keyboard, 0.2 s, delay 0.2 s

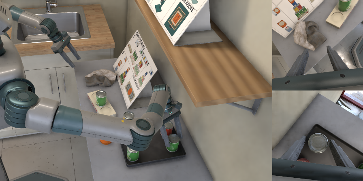R 253 1160 985, 31 88 -37, -77 0 -64, 78. L -296 1075 1484, 51 86 -3, -33 17 -93, 60. Base. Camera 1225, 4 65 76, 100 -6 0

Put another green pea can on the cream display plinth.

-
